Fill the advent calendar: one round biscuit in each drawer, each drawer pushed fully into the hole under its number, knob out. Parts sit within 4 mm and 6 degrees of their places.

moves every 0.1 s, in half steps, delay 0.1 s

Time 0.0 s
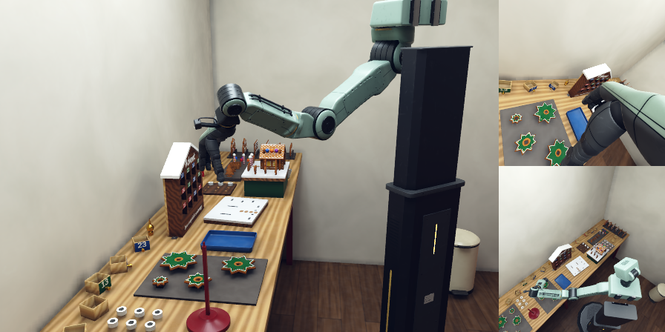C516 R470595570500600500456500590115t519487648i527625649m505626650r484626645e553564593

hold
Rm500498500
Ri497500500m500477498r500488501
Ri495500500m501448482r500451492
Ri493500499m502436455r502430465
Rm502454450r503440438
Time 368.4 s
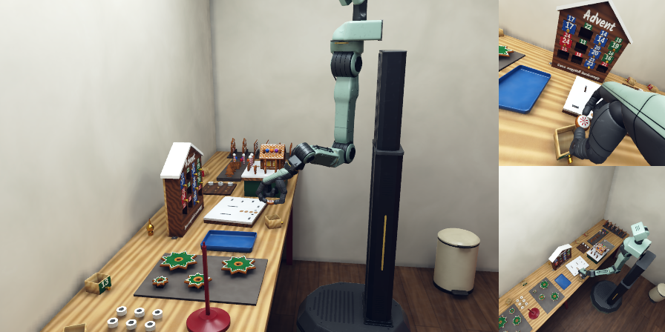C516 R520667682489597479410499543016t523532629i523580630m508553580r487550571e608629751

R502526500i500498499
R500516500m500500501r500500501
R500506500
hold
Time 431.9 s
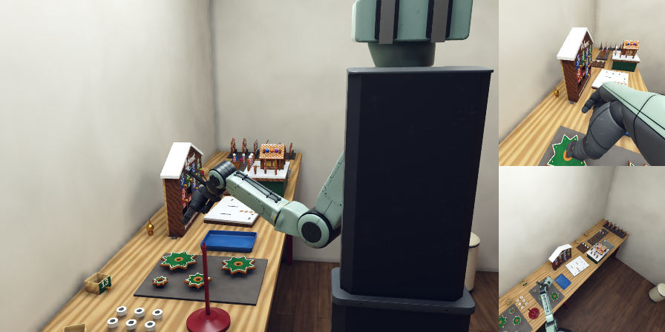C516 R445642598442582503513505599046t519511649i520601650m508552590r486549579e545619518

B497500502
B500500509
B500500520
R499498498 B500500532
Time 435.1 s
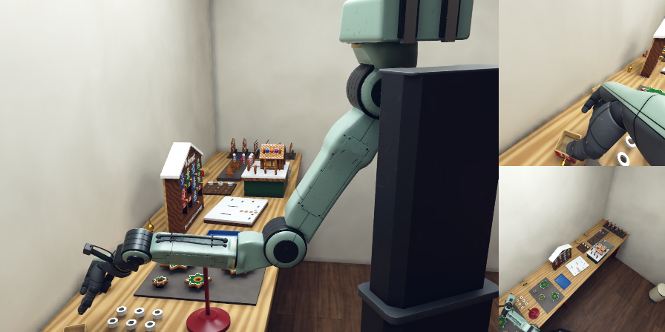C516 R387660499445582482470501595046t519511649i520601650m508552590r486549579e518615486

R489538485500502500500
R499532498
R502522500
R502512500
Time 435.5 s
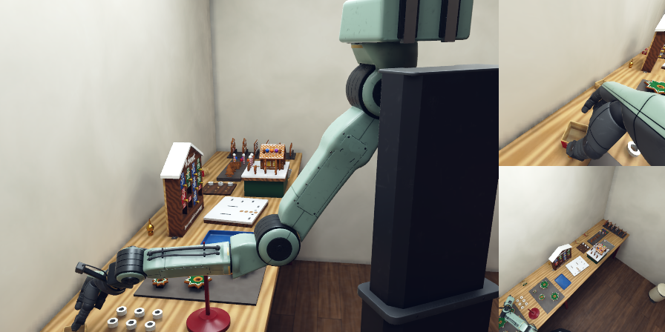C516 R385668496445582484472500596046t519511649i520601650m508552590r486549579e514612484

hold
hold
hold
R500506500
R498514500
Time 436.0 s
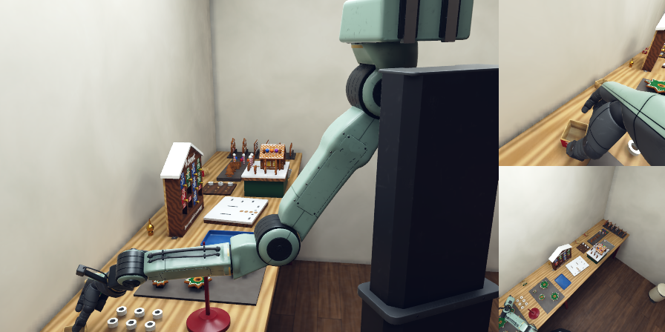C516 R385669496445582483472500596046t519511649i520601650m508552590r486549579e514612484

R496524499
R496534499
R500540500
R502538500
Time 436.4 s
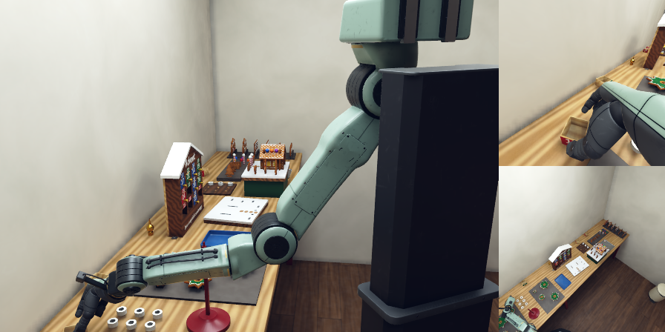C516 R384675496445582483472500596046t519511649i520601650m508552590r486549579e511611483

R500528500
R500518500
hold
hold
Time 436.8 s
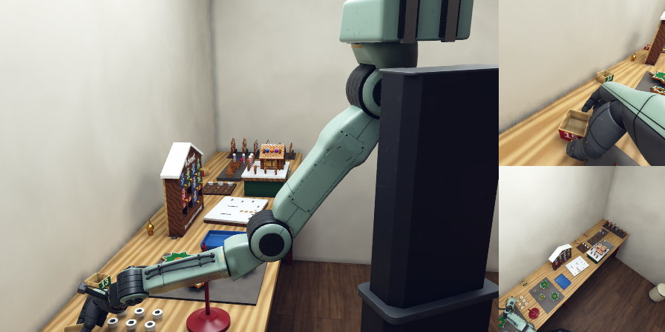C516 R384681496445582483472500596046t519511649i520601650m508552590r486549579e509609483

hold
Rt500501500i500498500
Rt500505500i500495500
Rt500508500i500492500
Rt500511500i500490500
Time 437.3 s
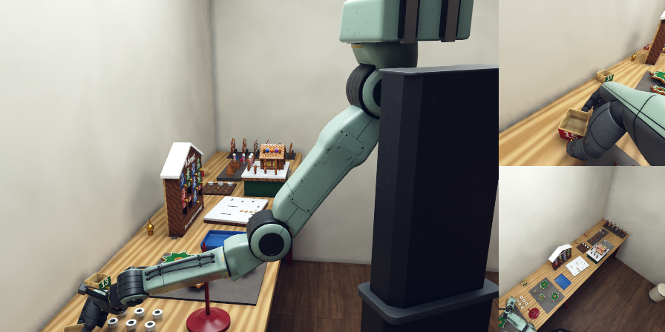C516 R384681496445582483472500596042t520514649i520598650m508552590r486549579e509609483

Rt500500499i500499500
Rt500505499i500494499m500500498r500500499
Rt500511498i501489498m500499496r500500496
Rt501516498i502484498
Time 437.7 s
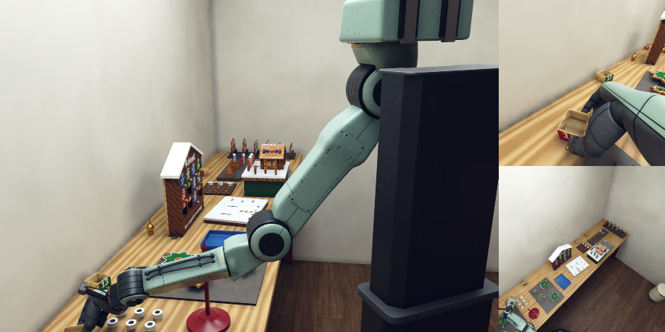C516 R384681496445582483472500596034t519519648i519592650m508552589r486549579e509609483

Rm500500496r500500496
Rt502515498i502485498m500500496r500500497
Rm500500496r500500497
Rm500500496r500501497
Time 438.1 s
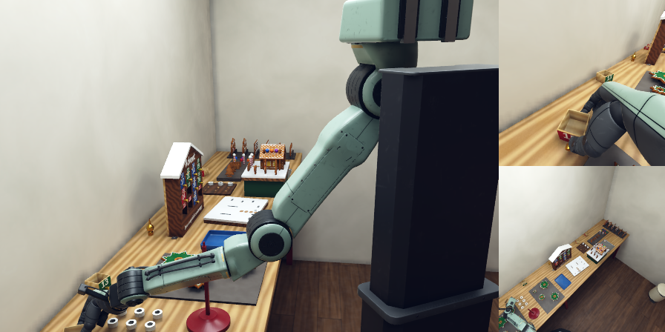C516 R384681496445582483472500596032t519520648i520590650m508552583r486549574e509609483

Rm500500496r500501497
R500498500
R500490500m500500497r500501497
R500480500
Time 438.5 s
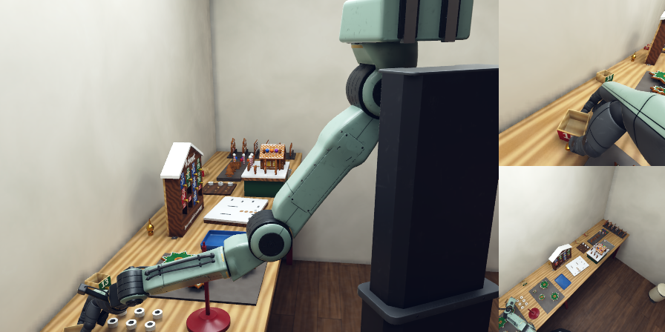C516 R384681496445582483472500596032t520520648i520590650m508552579r486550571e509609483

R500462500m500501498r500501498
R501448502
R506444510
R512444519502498500500m500501499r500501499
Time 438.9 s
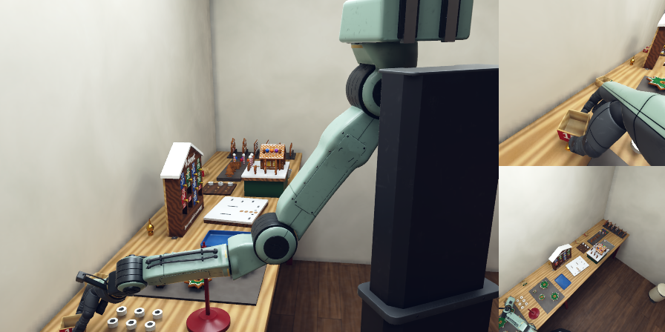C516 R384672496445582483472500596032t520520648i520590650m508553577r486551568e512611483

R520440538502494500500
R524434551500490500500
R529430557500490500500
R529430559500490500500
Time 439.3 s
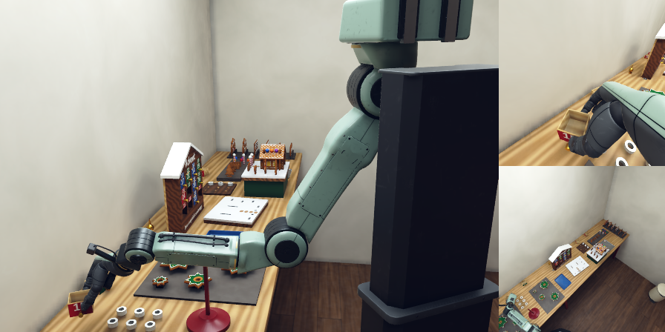C516 R389658505446582481467500594032t520521648i520590650m508554576r486552567e519615487

R529428559500490500500
R527428556500490500500
R527428556500490500500
R527430556500490500500
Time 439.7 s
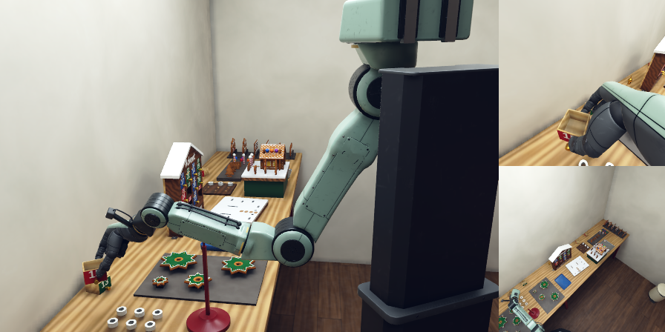C516 R396642518448582477459500591032t520521648i520590650m508554576r486552567e524618493

R523438549500492500500
R520448538500494500500
R512462526500496500500
R506478516
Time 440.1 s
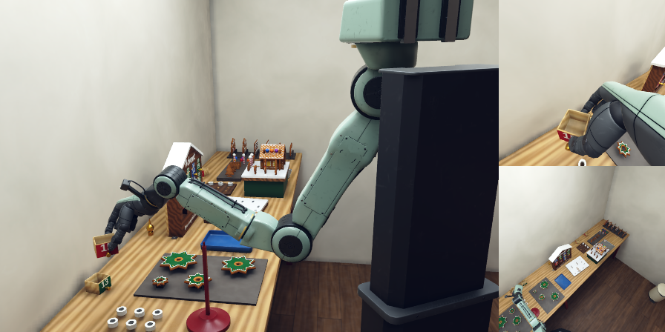C516 R401628528449582474454500589032t520521648i520590650m508554576r486552567e525618498

R504492507500498500500
hold
R500500500
hold
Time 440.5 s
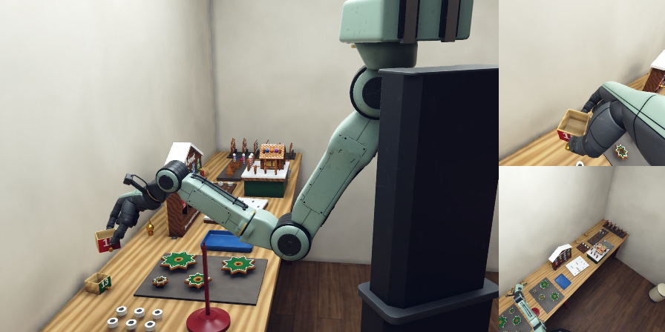C516 R402627529449582473453500588032t520521648i520590650m508554576r486552567e524618499

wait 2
B500500498
B500500490
B500500479
R501500502 B500500468
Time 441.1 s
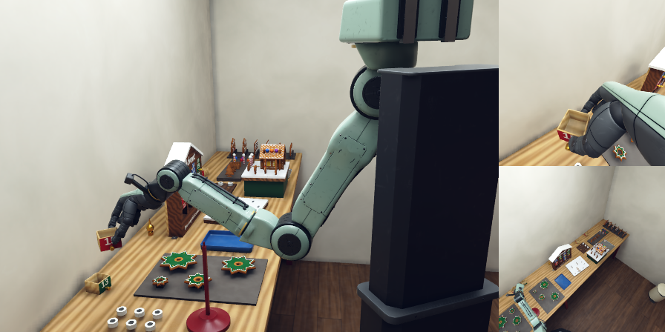C516 R403627532449582475455499589032t520521648i520590650m508554576r486552567e525618500

R503500505 B500500459
B500500452
B500500446
B500500441
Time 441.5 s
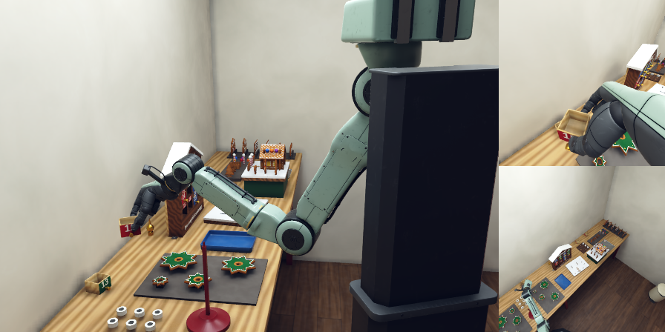C516 R413627555446582482467500594032t520521648i520590650m508554576r486552567e529618506

R502498500 B500500439
B500500440
B500500442
B500500445
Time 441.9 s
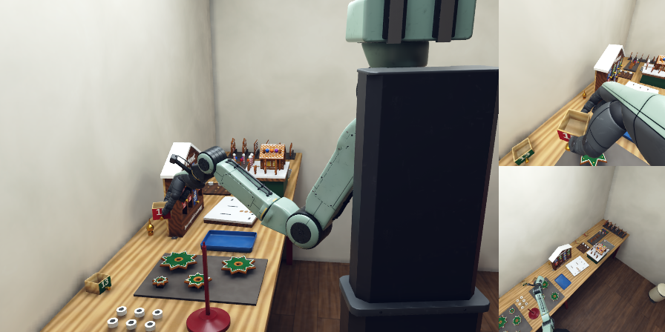C516 R432627584443582492485500599032t520521648i520590650m508554576r486552567e537618514

B500500451
B500500459
R498500500 B500500468
B500500478
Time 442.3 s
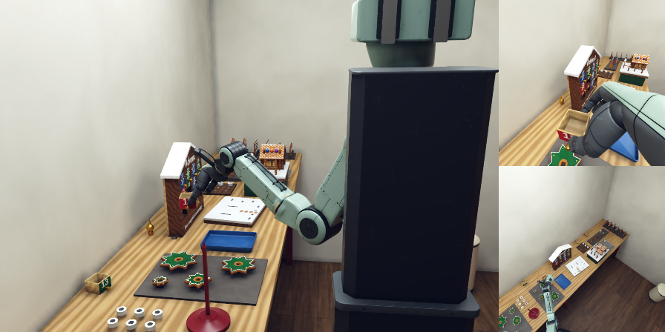C516 R450627604443582500500500600032t520521648i520590650m508554576r486552567e544618520

R499500498 B500500488
R497500497 B501500497
B503500500
B507500501
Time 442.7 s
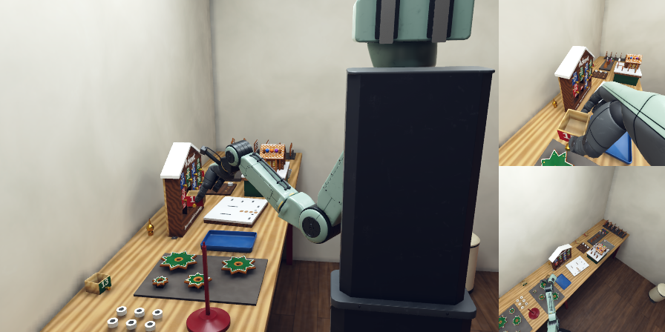C516 R454627608443582502503500600032t520521648i520590650m508554576r486552567e546618521

B511500501
B514500501
R501500502 B517500500
B521500500
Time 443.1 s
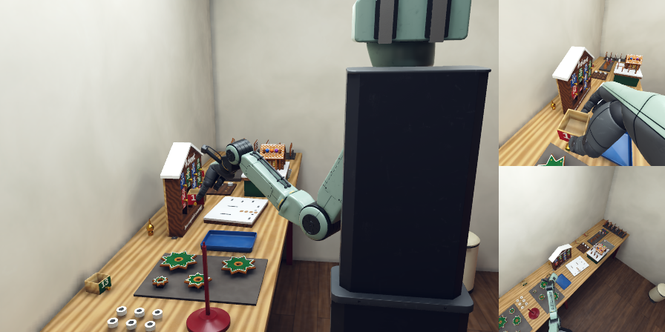C516 R455627613443582502503500600032t520521648i520590650m508554576r486552567e547618526

B524500501
B528500501
B531500500
B534500500
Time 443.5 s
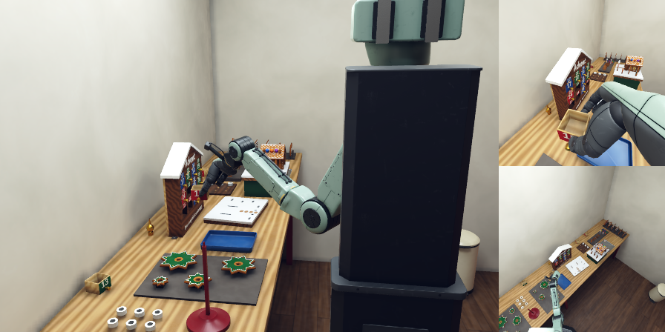C516 R457626624443582502503499600032t520521648i520590650m508554576r486552567e549618536

B537500501
B540500501
B543500501
B545500501
